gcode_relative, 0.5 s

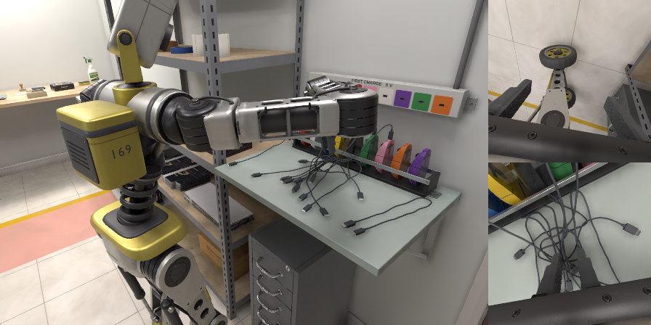R 495 -309 1040, 31 -9 -95, -39 -92 -5, 23. L 145 336 523, -23 -31 -92, 96 -24 -16, 110. Base. Camera -333 -665 1408, 68 59 -43, 64 -77 -3

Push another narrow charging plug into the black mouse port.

T1 G91 G1 X-33.3 Y24.2 Z-41.4 A2.1 B9.9 C-2.6 S22.8
